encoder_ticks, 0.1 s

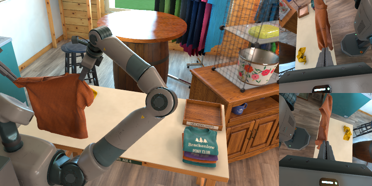R joints 153 46 -97 104 -36 83 -26, 400 -133 466, 20 47 -86, 97 2 23, 3. L joints 140 63 -82 114 -41 89 -24, 387 229 409, 21 -53 -82, -97 -2 -23, 3. Torso joints 527. Base. Camera -510 -613 1045, 81 19 -55, 24 -97 2
3788,2568,948,3234,1640,2997,1752,3,3635,2762,1116,3345,1578,3058,1771,3,527,0,0,2048

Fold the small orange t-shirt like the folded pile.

3779,2569,977,3246,1648,3007,1783,5,3642,2776,1119,3360,1597,3067,1784,1,527,0,0,2048
